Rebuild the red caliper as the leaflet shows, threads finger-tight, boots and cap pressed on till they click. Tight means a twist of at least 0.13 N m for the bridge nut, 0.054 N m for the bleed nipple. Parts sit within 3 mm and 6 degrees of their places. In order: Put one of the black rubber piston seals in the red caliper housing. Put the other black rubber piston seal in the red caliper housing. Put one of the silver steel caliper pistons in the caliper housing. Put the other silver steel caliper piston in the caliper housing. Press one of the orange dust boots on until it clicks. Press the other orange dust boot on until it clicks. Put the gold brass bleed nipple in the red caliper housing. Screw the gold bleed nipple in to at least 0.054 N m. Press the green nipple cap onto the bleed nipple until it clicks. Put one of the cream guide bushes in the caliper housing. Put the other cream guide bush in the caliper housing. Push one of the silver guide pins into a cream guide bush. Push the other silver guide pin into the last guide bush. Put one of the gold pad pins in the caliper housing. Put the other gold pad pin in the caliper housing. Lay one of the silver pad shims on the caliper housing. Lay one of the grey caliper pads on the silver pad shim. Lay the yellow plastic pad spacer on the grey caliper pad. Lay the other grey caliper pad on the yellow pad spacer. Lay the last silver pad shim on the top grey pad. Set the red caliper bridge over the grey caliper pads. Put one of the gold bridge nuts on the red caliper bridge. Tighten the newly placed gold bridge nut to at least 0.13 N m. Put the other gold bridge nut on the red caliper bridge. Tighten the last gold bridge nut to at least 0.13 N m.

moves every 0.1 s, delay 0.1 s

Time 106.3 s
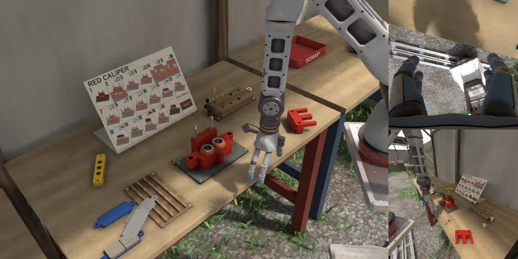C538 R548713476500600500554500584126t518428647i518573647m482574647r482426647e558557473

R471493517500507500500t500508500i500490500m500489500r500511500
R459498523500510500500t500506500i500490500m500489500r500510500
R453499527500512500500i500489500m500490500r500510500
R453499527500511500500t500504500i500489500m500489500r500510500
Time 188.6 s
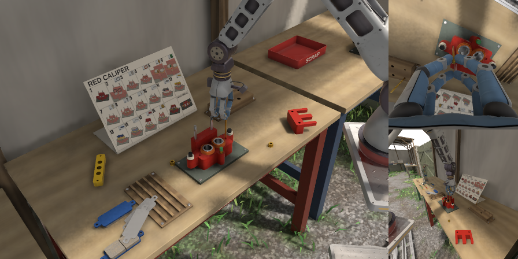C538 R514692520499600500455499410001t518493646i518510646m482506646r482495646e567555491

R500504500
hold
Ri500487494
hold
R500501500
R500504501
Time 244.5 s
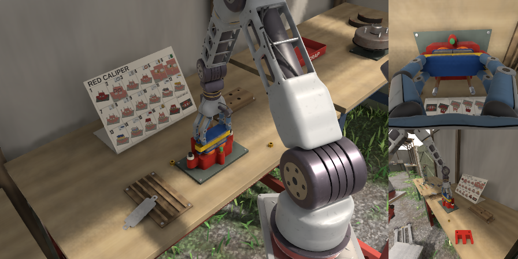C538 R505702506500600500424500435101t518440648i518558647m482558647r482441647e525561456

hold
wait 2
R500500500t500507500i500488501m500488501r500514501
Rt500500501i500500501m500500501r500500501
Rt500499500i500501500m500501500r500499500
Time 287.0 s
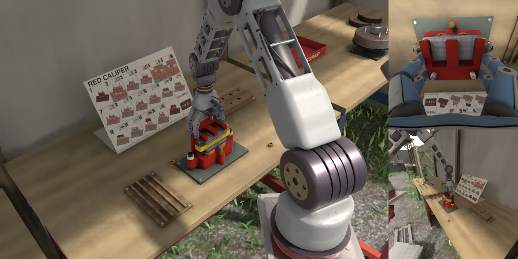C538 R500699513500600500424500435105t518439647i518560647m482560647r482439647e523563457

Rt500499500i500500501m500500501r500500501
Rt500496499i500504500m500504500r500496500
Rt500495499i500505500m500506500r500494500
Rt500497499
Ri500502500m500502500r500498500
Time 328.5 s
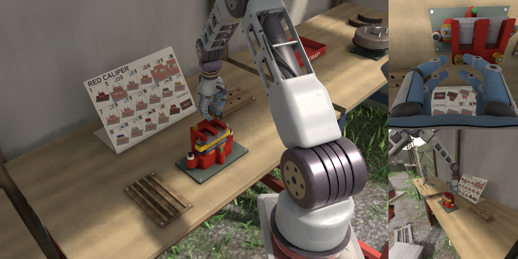C538 R504694528500600499425499434029t518482646i518527648m482519646r482481646e527567463

R484500497i500489497
R478500482i500491498
R488500481i500498500
R503500489i500502501
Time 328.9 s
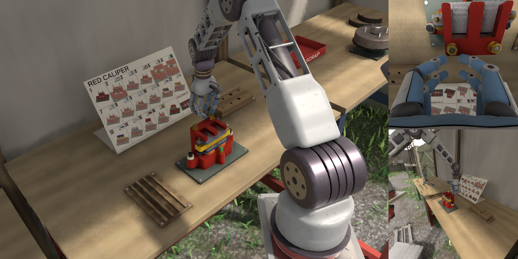C538 R497694527500600500425500434019t518481646i518517646m482519646r482481646e523568462

R511500490
R513500486t501501500
R512501484
R510501488t502509498
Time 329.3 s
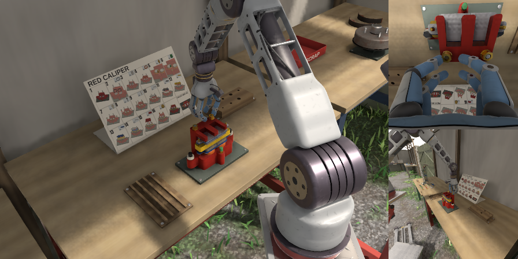C538 R500694523500600501425500434028t517474648i518518647m482519646r482481646e525565460

R515500504t501509498
R522500518
R513501518t499500500
R497500511
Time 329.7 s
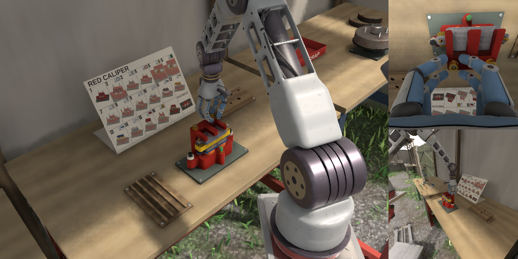C538 R507694523500600500425500434019t519483646i518519647m482519646r482481646e528564460

R488500509t500498500
R486499514
R488500516t500499500
R492500511i500491498
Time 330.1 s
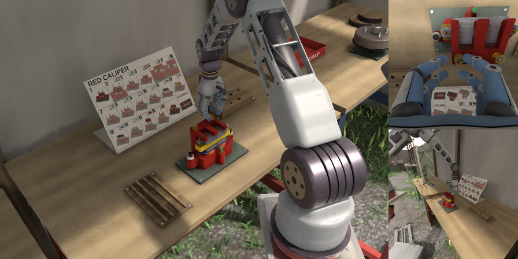C538 R504694528500600499425499434029t519482646i518526648m482519646r482481646e527567463

R485500496i500490497
R478500482
R487500482i500499499
R503500489i500502501
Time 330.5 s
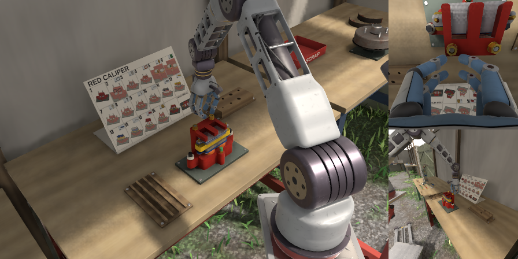C538 R497694527500600500425500434020t518481646i518517646m482519646r482481646e523568462

R512500490
R514501486
R513501484t502505499
R509501488t502509498
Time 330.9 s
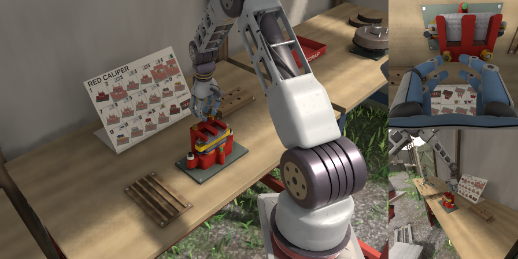C538 R500694523500600501425500434028t517474648i518519647m482519646r482481646e525565460

R515500503t502509498
R522500518
R513501518t500500501
R497500511t499498501
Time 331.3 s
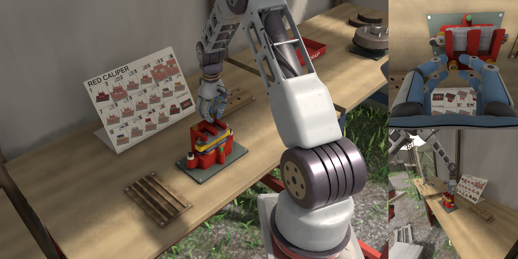C538 R505694522500600500425500434020t519483646i518519647m482519646r482481646e528564460

R489500509
R487500514
R488500516i500495499
R491499511i500490498
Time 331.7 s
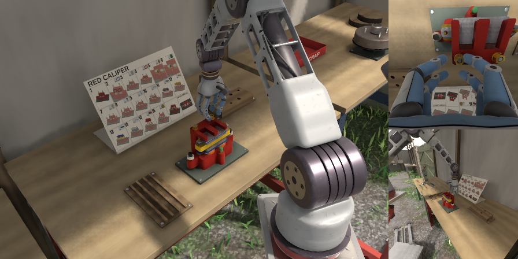C538 R504695528500600499425499434029t519482647i518527648m482519646r482481646e527568463

R485500496i500489497
R479500482
R487500482i500499500
R503500489i500502501
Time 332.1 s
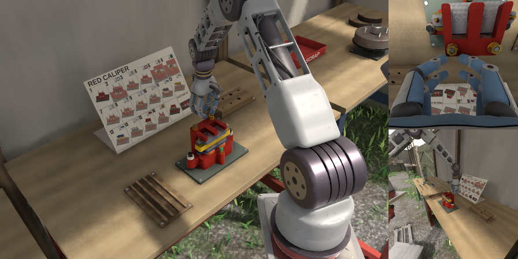C538 R498695527500600500425500434019t519481647i518517646m482519646r482481646e524568462

R511500490
R513501486t501502499
R511501484t502506498i500501500
R507501488t502509497
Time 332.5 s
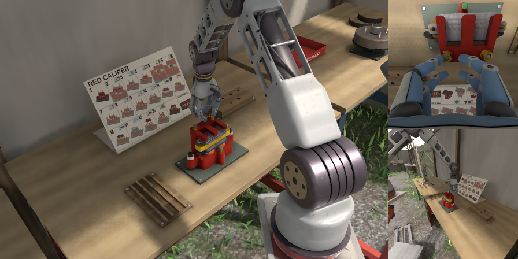C538 R499694524500600501425500434027t517475648i518518647m482519646r482481646e525565460

R504500504t501509497
R502500519t500507498
R500500517t499502499
Rt499501500
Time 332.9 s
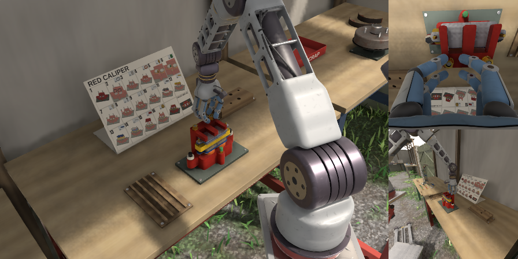C538 R502695524500600500425500434019t520484645i518519647m482519646r482481646e526565460

Rt499500500
R500500501
R502500500t499500500
R512500500t499500501
R520500500t500499501
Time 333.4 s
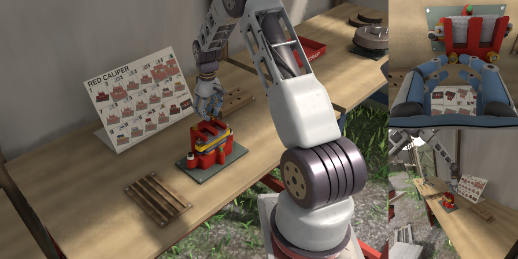C538 R502695525500600500425500434020t518483646i518519647m482519646r482481646e526566461

R512500502t500498501
R497500505
R489500509
R487500514
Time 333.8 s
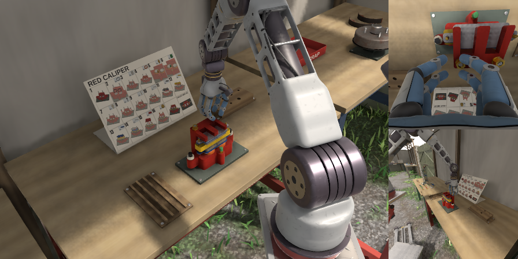C538 R507695526500600499425499434022t518481647i518520647m482519646r482481646e528566462

R489500516i500494499
R491500511i500490498
R485500497i500489497
R478500483i500491497
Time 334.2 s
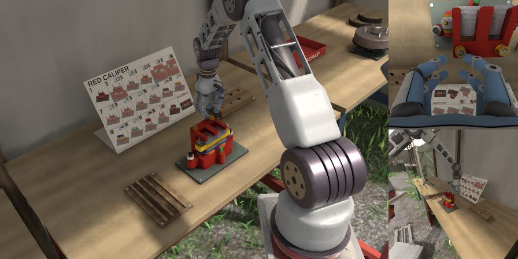C538 R502695531500600500425500434026t518481647i518523648m482519646r482481646e526569464

R488499482i500499500
R503500489i500502501
R511500490i500503501
R513501486t502501499
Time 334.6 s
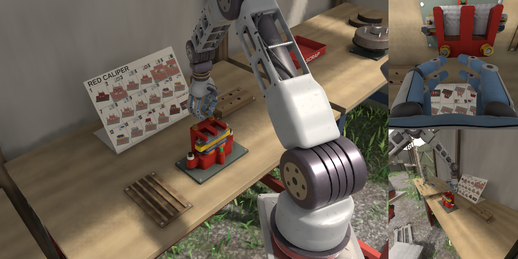C538 R497694526500600500425500434021t517480647i518517646m482519646r482481646e523567461

R511501484
R509501488t502509497
R515500504t501509498
R522500518t500504499
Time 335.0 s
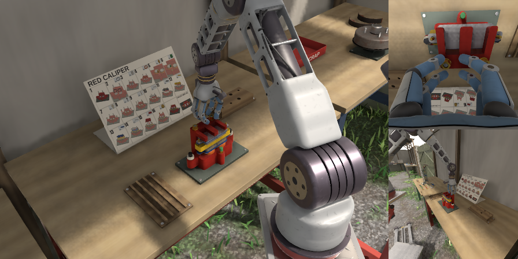C538 R502695520500600500425500434023t519479647i518519646m482519646r482481646e525564459

R513501518t499500500
R497500512t499498501
R489500509
R487499513
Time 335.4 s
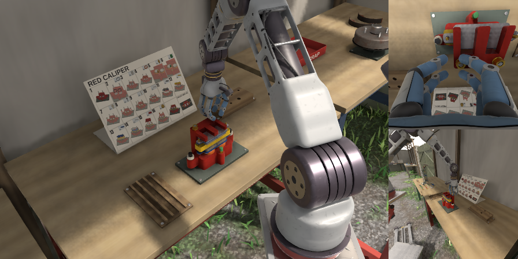C538 R507695526500600499425499434021t518482646i518519646m482519646r482481646e528566462

R488500516
R491500512i500490498
R485500497i500489498
R478500482
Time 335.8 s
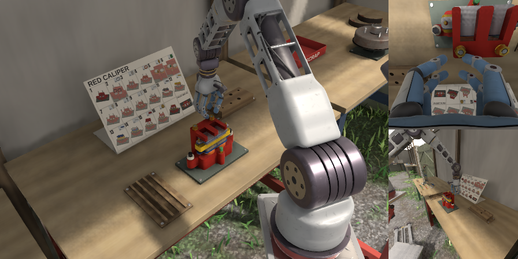C538 R502695531500600500425500434025t518481647i518523647m482519646r482481646e526569464

R487500482i500499500
R503500489i500502500
R512500490
R513500486
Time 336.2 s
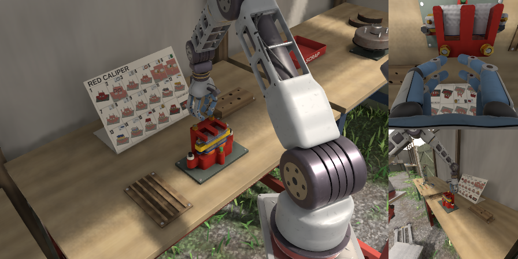C538 R497694526500600501425500434020t517481647i518517646m482519646r482481646e523567461

R511501484
R509501488t502508497
R515500503t501509497
R520500518
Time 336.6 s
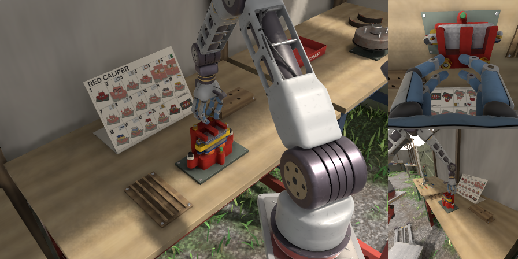C538 R502695520500600500425500434024t518479647i518519646m482519646r482481646e526564459

R511501518t500500501
R497500511
R489500508t500498501
R487500513i500499500
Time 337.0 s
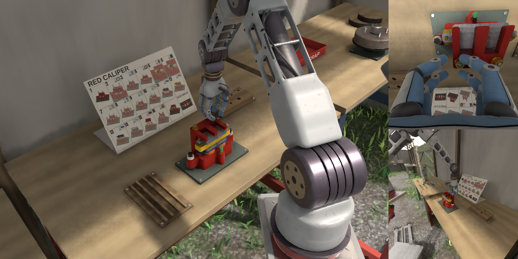C538 R506695525500600499425499434022t519482646i518520647m482519646r482481646e528566462

R490500515i500495499
R492499511i500492498
R486500497i500491498
R480500484i500492498
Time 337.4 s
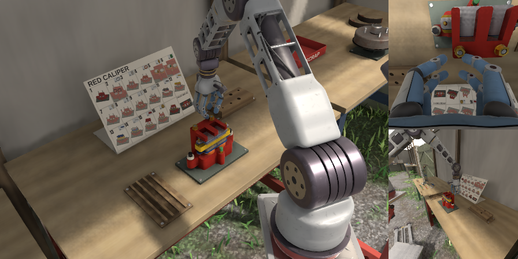C538 R502695531500600500424500434025t519481647i518523647m482519646r482481646e526569464

R489500483i500499500
R504500490
R511500491i500502501
R512501487
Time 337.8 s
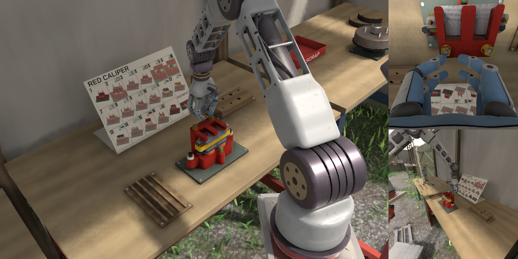C538 R498694526500600500425500434022t518479647i518517646m482519646r482481646e524567461

R510501485
R509501488t500507498i500501500
R514500503t500508498
R520500517t500503499
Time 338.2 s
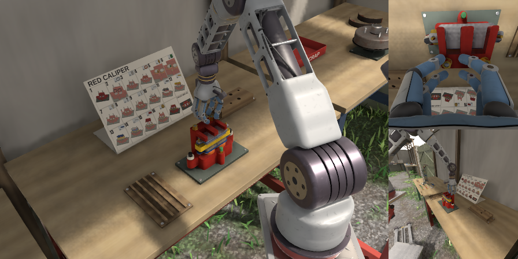C538 R502695521500600500425500434023t519480647i518518647m482519646r482481646e526564459

R511501516t500499500
R496500510
R489500509
R488500512
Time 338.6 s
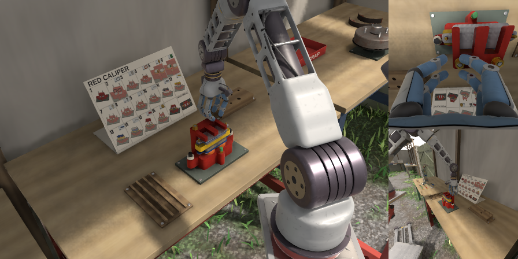C538 R506695526500600499425499434023t519481646i518521647m482519646r482481646e528566462

R490499514i500494499
R492499512i500491498
R486500498i500491498
R480501484i500493498
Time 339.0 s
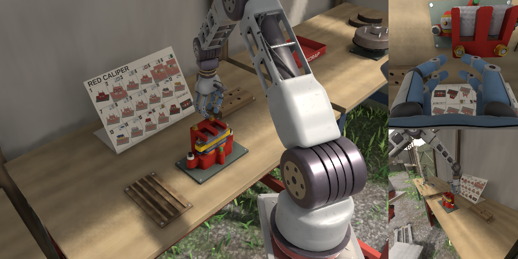C538 R502695531500600500424500434025t519481646i518522647m482519646r482481646e526569464

R489500483i500499499
R503500490i500502500
R511500491i500503501
R513501487
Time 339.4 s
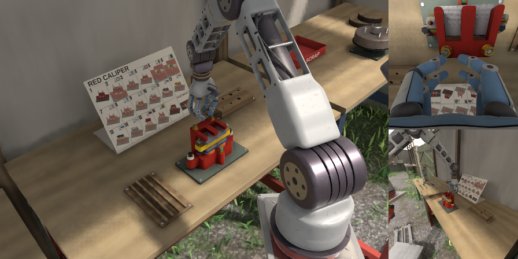C538 R498695526500600500425500434020t518481646i518517646m482519646r482481646e524567461

R513502484
R508503486t502504500
R503501502t501506499
R501500517
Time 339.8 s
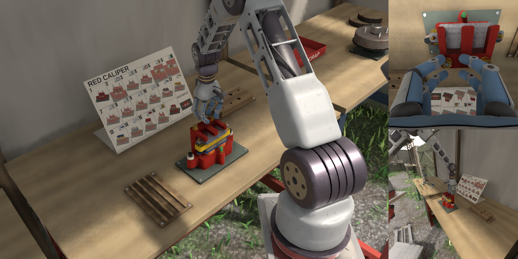C538 R502695521500600500425500434024t518479647i518519647m482519646r482481646e525564459

R500501516t500503499
Rt500502500
Rt500499500
hold
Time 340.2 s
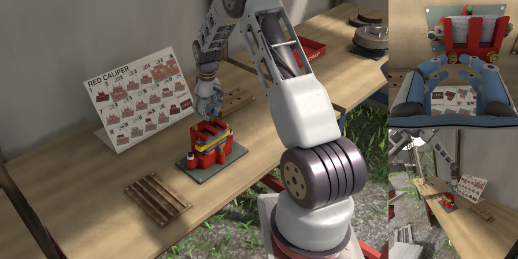C538 R502695525500600500425500434020t519483646i518519647m482519646r482481646e526566461

R500500500500499500500t500497500i500501500m500501500r500499500
R499500500500493500500
R498501499501488500500t500501500i500498500m500499500r500501500
R499501499501491500500t500505500i500495500m500495500r500504500
R500500499500496500500
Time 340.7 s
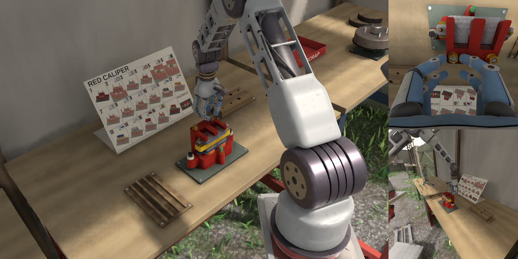C538 R502695525500600500431500428023t519480646i518519647m482519646r482481646e526566461

Rt500504500i500495500m500495500r500504500
R500500500t500505500i500499500m500495500r500504500
Rt499500500m500495500r500504500
Rm500495500r500504500
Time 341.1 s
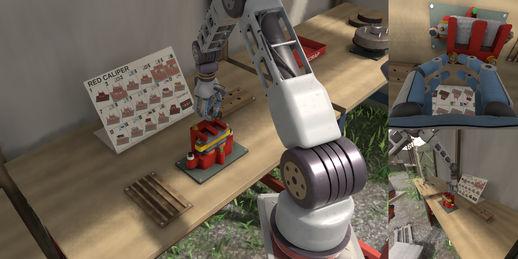C538 R502695525500600500434500425014t519485647i518516647m482514647r482485646e526566461

Ri500500499m500495500r500504500
Rm500495500r500504500
Rm500495500r500504500
Rm500496500r500504500
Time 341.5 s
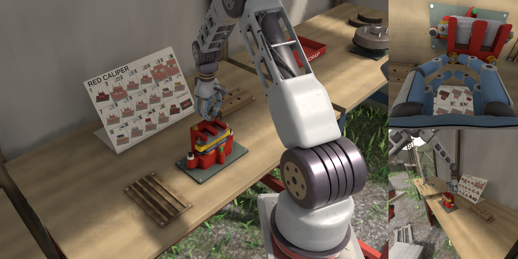C538 R502695525500600500434500425016t518484647i518517647m482508647r482490646e526566461

Rr500505500
Rt500506498i500492498m500492496r500507497
Rt500517493i500477490m500477487r500522488
Rt500525487i500465480m500465475r500533477
Rt500527485i500463477m500463473r500535474
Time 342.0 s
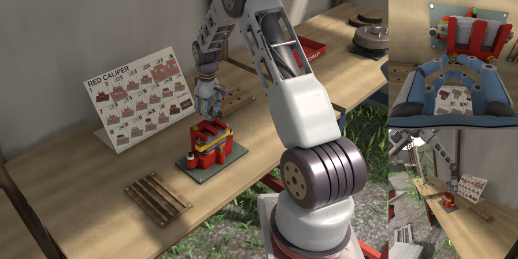C538 R502695525500600500434500425012t518486646i518515646m482505646r482494646e526566461

R500500500500502500500
R501500501500514500500
R503500503500526500500
R504500503500532500500i500464478
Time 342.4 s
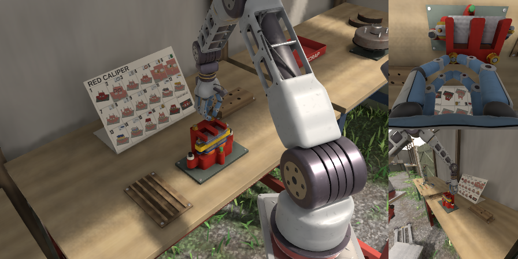C538 R502695526500600500424500435010t517487646i518514646m482504646r482495645e526566461

R504500503500531500500
R502500502500519500500
R500499501500507500500
hold
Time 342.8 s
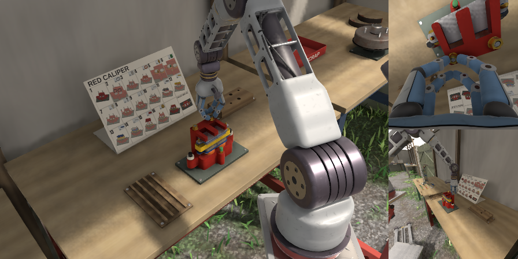C538 R504695526500600500406500465010t516487646i518514646m482504646r482495645e526567462

hold
R500500501t502520490i499471485m500471482r500528483
Rt501507497i500489496m500489495r500510495
Rt500499500i500500501m500500501r500500501
Ri500501500m500501500r500499500
R500500500t500499500
Ri500500499m500500499r500500499
Rt500497500i500502499m500502499r500498499
Rt501493500i500506500m500508500r500492500
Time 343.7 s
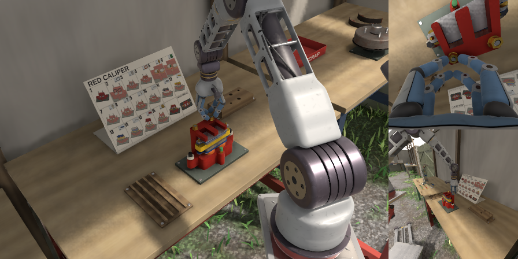C538 R504695526500600500406500465016t516485646i518517646m482506647r482492646e526567462

Rt502491500i500509500m500512500r500488500
Rt502495501i500506501m500513501
Rt501499500i500502500m500509500
Rt500502500i500498500
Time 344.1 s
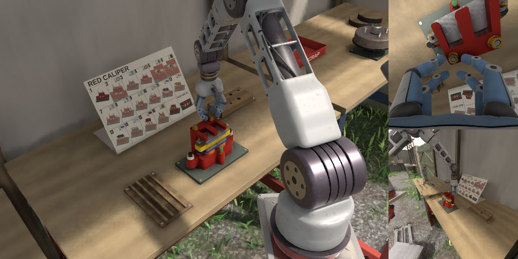C538 R504695526500600500406500465031t518477646i518524646m482516646r482482646e526567462

R500498500t500502500i500497500
R500490500
R502479498t500498500i500501500m500503500r500496500
R513469491t500494500i500506500m500507500r500493500
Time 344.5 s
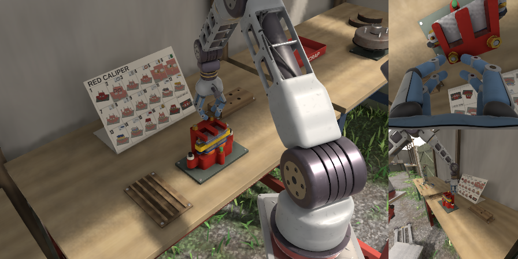C538 R504693526500600500406500465027t518479647i518522646m482521646r482480646e527566461

R525462483t500490500i500509500m500510500r500490501
R533458476t500489500i500511500m500511500r500489500
R536459473t500489500i500512500m500512500r500488500
R536461474t500489500i500512500m500512500r500488500
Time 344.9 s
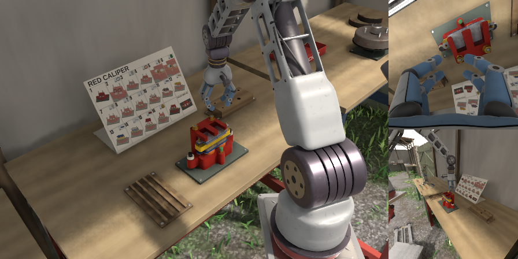C538 R512678520500600501406500465044t518470647i518529647m482530646r482471647e534553451

R532466477t500491500i500510500m500510500r500490500
R524476482
R516487489
R508495494
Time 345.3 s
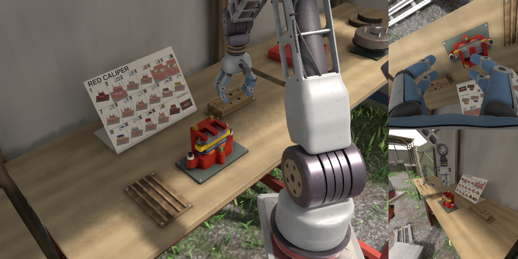C538 R525663509500600501406500465067t518458647i518541647m482542647r482459646e542541437

hold
hold
hold
hold
